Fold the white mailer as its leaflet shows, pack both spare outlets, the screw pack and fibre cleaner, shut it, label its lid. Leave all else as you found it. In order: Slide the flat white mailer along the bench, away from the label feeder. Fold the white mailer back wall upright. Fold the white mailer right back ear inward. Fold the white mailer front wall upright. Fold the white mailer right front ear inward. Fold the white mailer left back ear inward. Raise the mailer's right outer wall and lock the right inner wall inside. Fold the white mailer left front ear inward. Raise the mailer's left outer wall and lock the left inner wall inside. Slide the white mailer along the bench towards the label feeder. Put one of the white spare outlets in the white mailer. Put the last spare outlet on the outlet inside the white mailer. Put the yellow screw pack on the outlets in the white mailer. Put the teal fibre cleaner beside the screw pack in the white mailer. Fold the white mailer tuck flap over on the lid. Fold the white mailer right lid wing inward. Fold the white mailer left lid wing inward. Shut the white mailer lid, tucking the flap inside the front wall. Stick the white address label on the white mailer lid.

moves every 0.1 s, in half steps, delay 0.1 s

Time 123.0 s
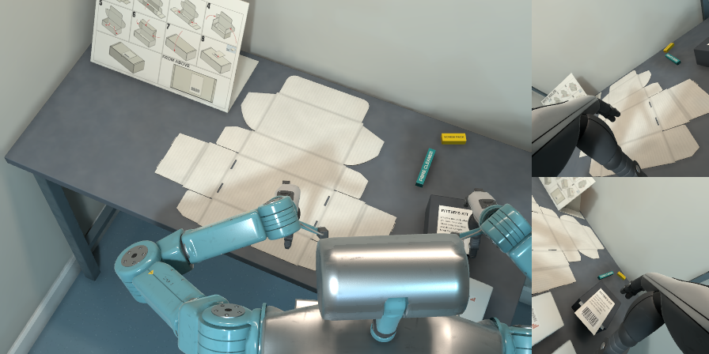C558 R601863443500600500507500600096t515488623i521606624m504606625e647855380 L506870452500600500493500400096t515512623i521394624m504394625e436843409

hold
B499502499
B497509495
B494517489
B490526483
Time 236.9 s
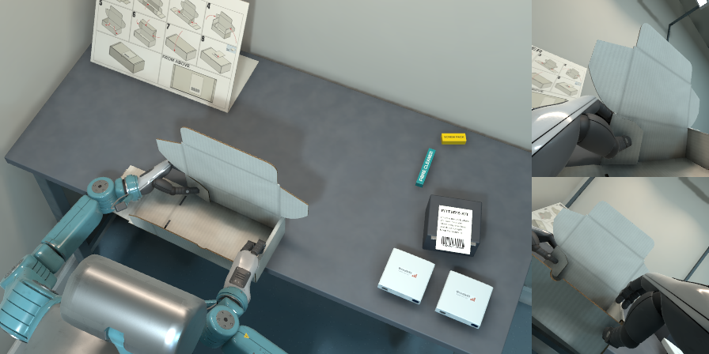C558 R484894438516583554539444573045t515517624i521577625m504578625e524893355 L451903493591531473461549422001t516460623i519441626m504447624e364892426

R502500504500500500500
R502500504504500498500t501507499i500496500m500496500
R502500504505502498500t500498501i500501501e505496502
R502502504505502498500t500497501
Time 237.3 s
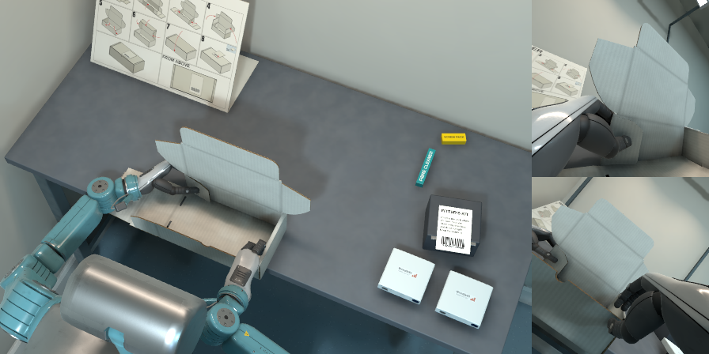C558 R485894439517583554539444573023t516531622i521567624m504572624e524893355 L451903493591531474461549422001t516460623i519441626m504447623e364892426

R502506504503500497500t500491502i500504501m500500501
R501510502t500491502
R501512502t500492502
R501516502t500495501
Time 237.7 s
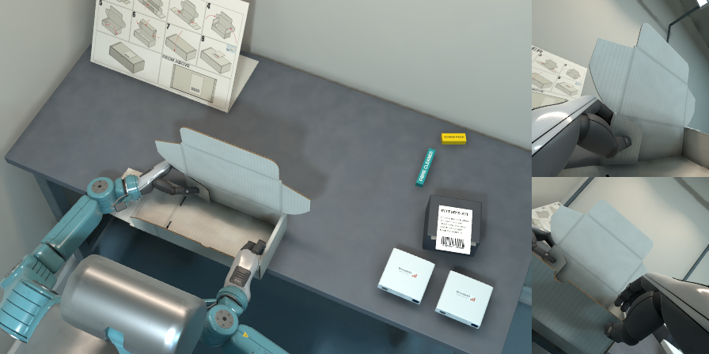C558 R485894439518581556539442572034t515522624i521571625m504571625e525892356 L451903493591531474461549422001t516460623i519441626m504447623e364892426

Rt500501500
hold
Rt500503499
hold
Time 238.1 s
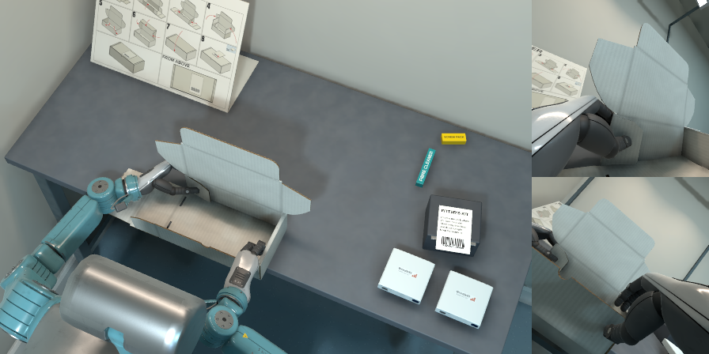C558 R485896440518581556539442572035t515521625i521571625m504572625e524893355 L451903493591531473461549422001t516460623i519441626m504447623e364892426

hold
R505498498504490498500t500498500i500503500m500502501
R507492497507482497500
R507488497511478495500t500498500m500503500
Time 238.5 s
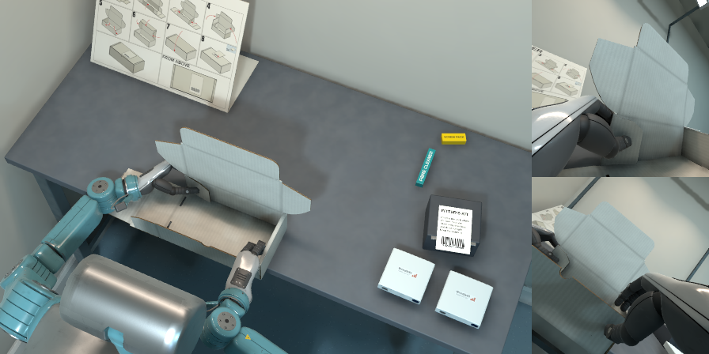C558 R485896440517580557536441572035t515522624i521572625m504572625e526892354 L451903493591531473461549422001t516460623i519441626m504447623e364892426

R505488498510478498500t500497500i500502500m500504500
R506492499503494501500t500495500i500504500m500505499
R506496504494514505500m500503500
R502498505487522506500e467506533
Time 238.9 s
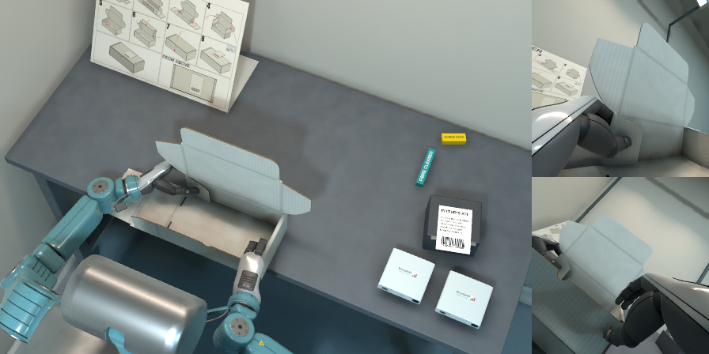C558 R486893439512577562528437572044t515518624i521576625m504577625e533890350 L451903493591531473461549422001t516460623i519441626m504447623e364892426

R502500505487522506500t500499500m500499500
R504502505491514504500t500501500
R502506504493506503500t500501500i500499500
R501506502493502503500
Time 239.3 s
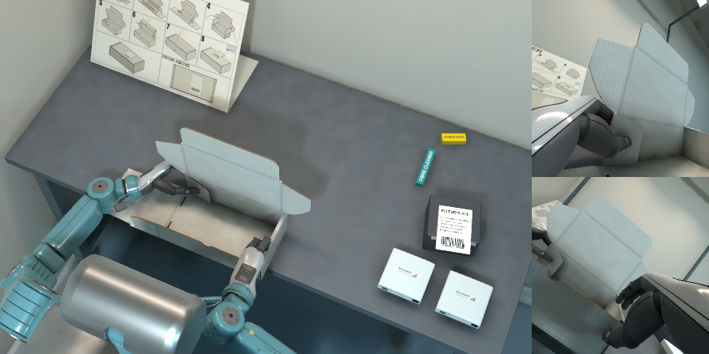C558 R487894440517583554540444573046t515516624i521578625m504577625e527891355 L451903493591531473461549422001t516460623i519441625m504447623e364892426

R501506502495500504500t500503500i500498500m500497500
R501506502500500500500t500503500m500499500
R501508502503502497500t500507500i500497500m500498500
R501506502503502497500
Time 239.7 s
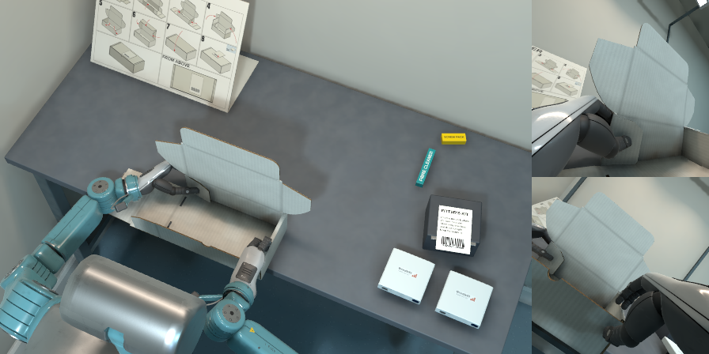C558 R487894440516584552541446574043t515518624i521576625m504577625e526891356 L451903493591531473461549422001t516460623i519441626m504447623e364892426

R501506502
Rt500503499
hold
Rt500502499
Rt501500500i500501500
R501506502t500498500i500502500m500499500
R501512502
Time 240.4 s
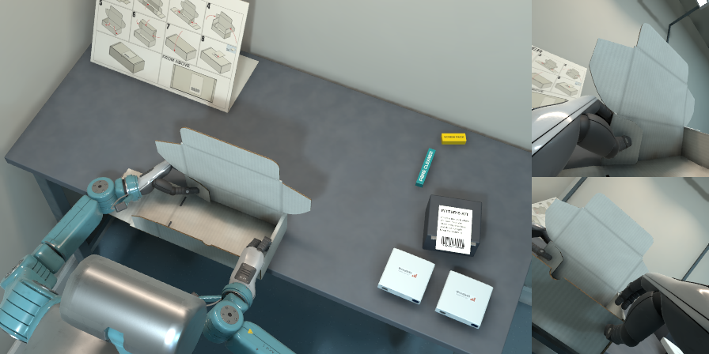C558 R487894440518582554540444572039t515521624i521574625m504577625e526892355 L451903493591531473461549422001t516460623i519441626m504447623e364892426

R501518502
R501524502t500502500i500499500m500498500
R501526502t500504500i500498500
R503526501
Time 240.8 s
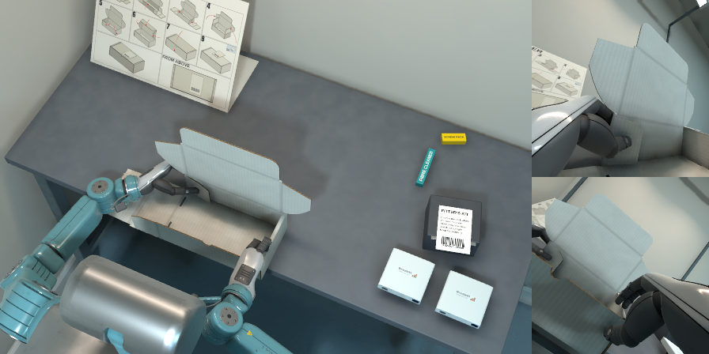C558 R487895441518581555540443571041t515521624i521575625m504578624e525892355 L451903492591531474461549422001t516460623i519441626m504447623e364892426

R503524503
hold
hold
R504508505
R503496503e505492511
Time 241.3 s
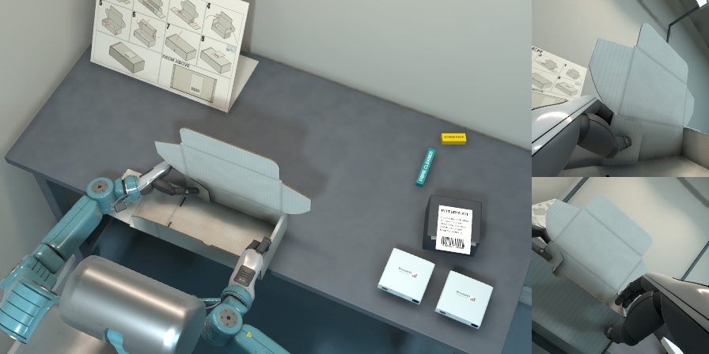C558 R487896440519581556540442571039t515523624i521574625m504580624e525892354 L451903492591531474461549422001t516460623i519441626m504447623e364892426

R501482497t500499500i500501500m500496501
R495474489t500495500i500504500m500500501
R493480490t500492500i500505500m500503500
Ri500505500
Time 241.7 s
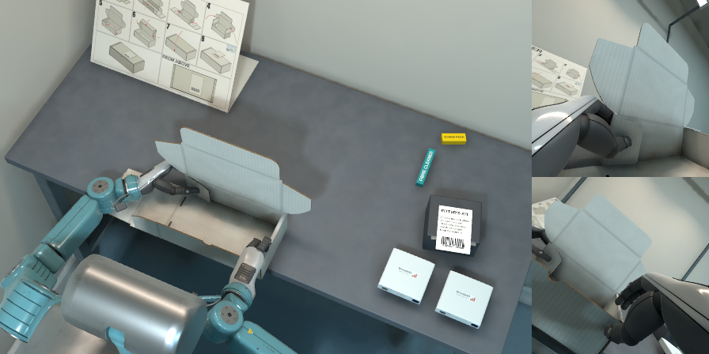C558 R487892439518583554540444573039t515521624i521575625m504576625e526891356 L451903493591531473461549422001t516460623i519441625m504447623e364892426

Rm500502500
hold
R501498502498498501500
R498488505492488497500
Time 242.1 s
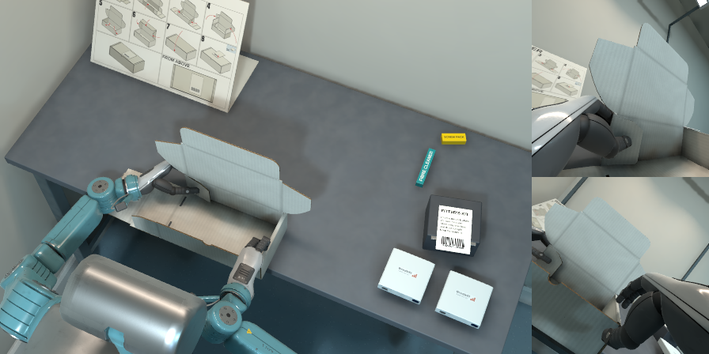C558 R487891439518583553541445573050t515515624i521579625m504579625e525891357 L451903493591531473461549422001t516460623i519441625m504447623e364892426

R494476511485476491500
R493472514482470490500
R493472514482470490500
R491472515482468490500e527458530
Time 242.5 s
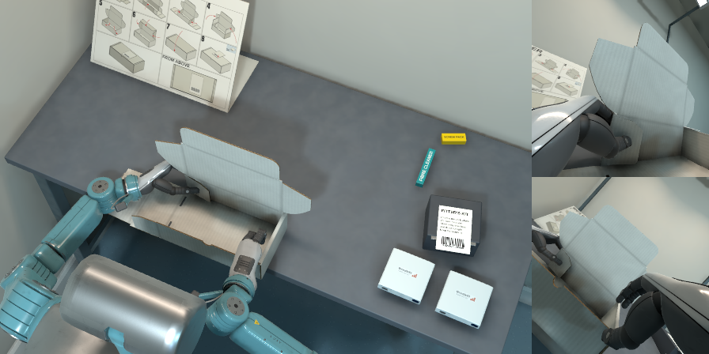C558 R486888441514587548527450582050t515515624i521580625m504579625e529887360 L451903493591531473461549422001t516460623i519441625m504447623e364892426

R490474518482468489500
R491476519480470489500
R489478520481470491500
R488480523482470490500
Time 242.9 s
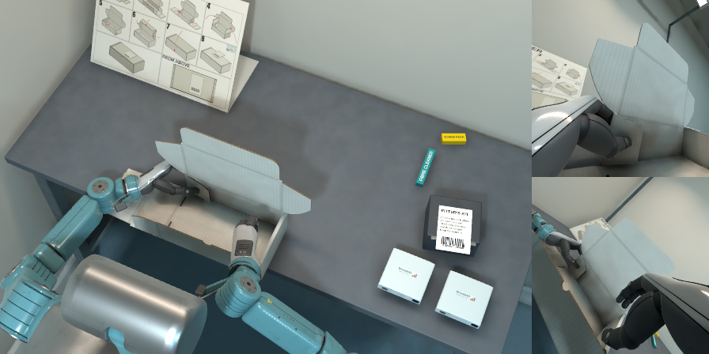C558 R484882444511592538503461592050t515515624i521580625m504579625e534878367 L451903493591531473461549422001t516460623i519441625m504447623e364892426

R488484527482470490500
R487488530481470491500
R489494529481470491500
R489500529482468490500
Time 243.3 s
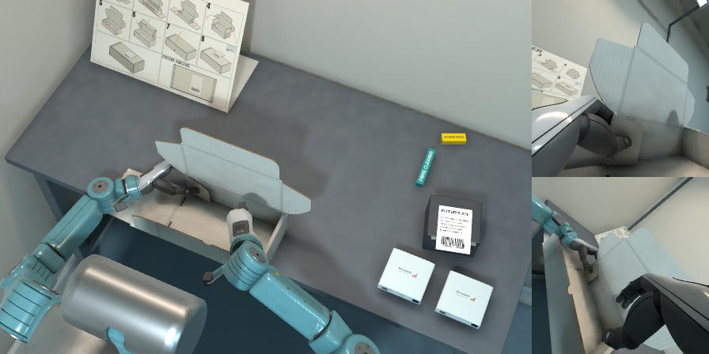C558 R481879449511595528480475595050t515515624i521580625m504579625e534870373 L451903493591531473461549422001t516460623i519441625m504447623e364892426

R490504531482468490500
R490508531482470490500
R491512528482470490500
R493514527482470490500
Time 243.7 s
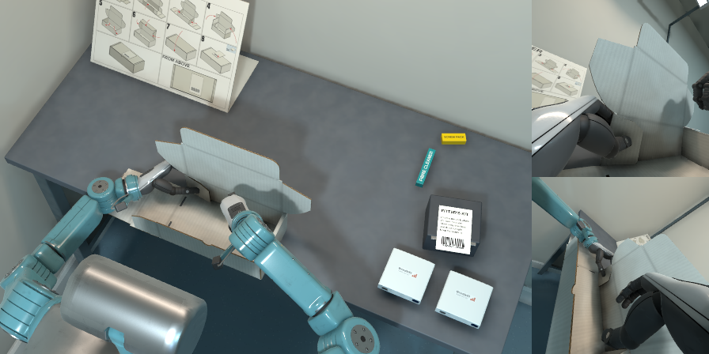C558 R479880455513598517457490590050t515515624i521580625m504579625e533862379 L451903493591531473461549422001t516460623i519441625m504447623e364892426

R493516527482470490500
R494520525482470490500
R496522524482470489500
R497524521482470489500
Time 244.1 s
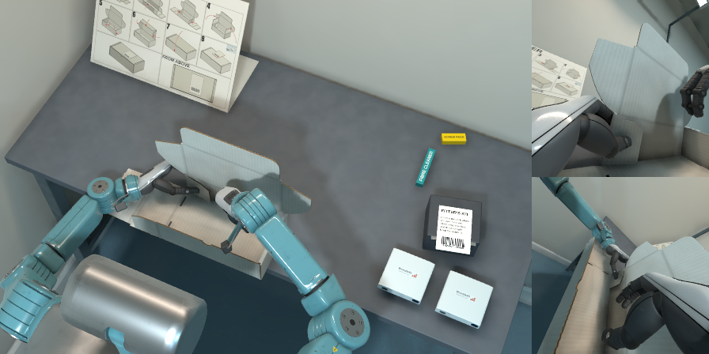C558 R478883460517598507438505579050t515515624i521580625m504579625e527857385 L451903493591531473461549422001t516460623i519441625m504447623e364892426

R497526521482470490500
R498526521482470490500e460464529
R498526519482468489500e456456529
R499526518482468489500e445456529
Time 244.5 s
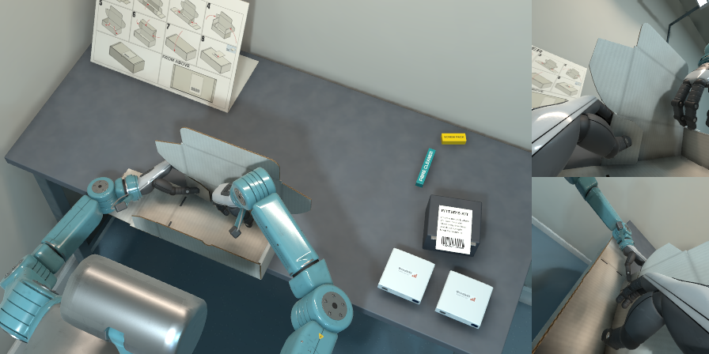C558 R477889464524597498423520561050t515515624i521580625m504579625e519851392 L451903493591531473461549422001t516460623i519441625m504447623e364892426

R500534515482472490500e435464525
R502560514489484494500e447484513
R505584511e466510507
R510574507e485522500
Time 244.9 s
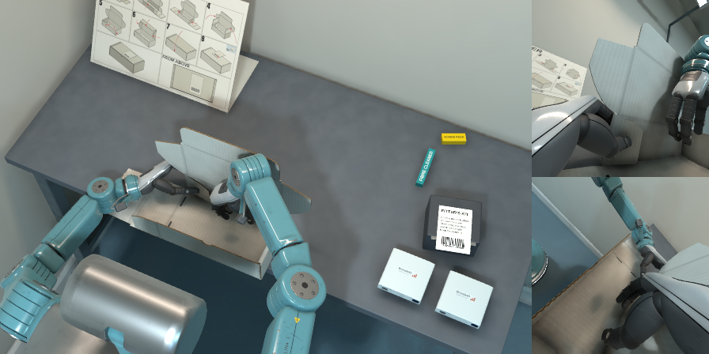C558 R477897467531595492415531542050t515515624i521580625m504579625e507844397 L451903493591531473461549422001t516460623i519441625m504447623e364892426

R510548502e497518497
R509534500e498516495 L501500502491498504500
R511530499e500516496 L502500505482498508500
R513530499e500514496 L503502507476498511500
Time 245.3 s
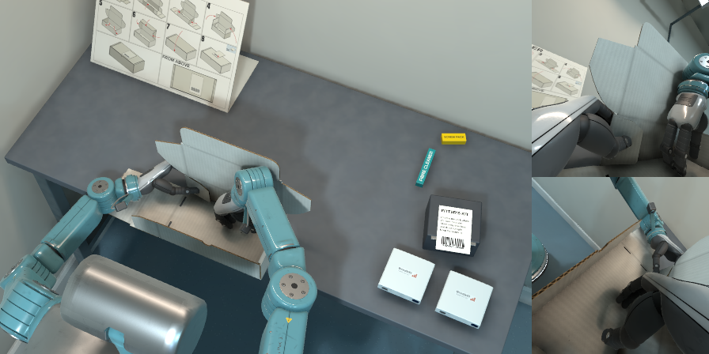C558 R478908468531595492415531542049t515515624i521579625m504579625e504847397 L451903493591531473461548421001t516460623i519441625m504447623e363891426

R514528498498500496500i501503501e503510497 L504502509476496511500
Re501510497 L502502510476496511500i501522490m500506497
Ri501505502 L502504510476496509500t497482493i501517493m500504498
Ri500506502 L504504509477500508500t498493498i501505498m500502499
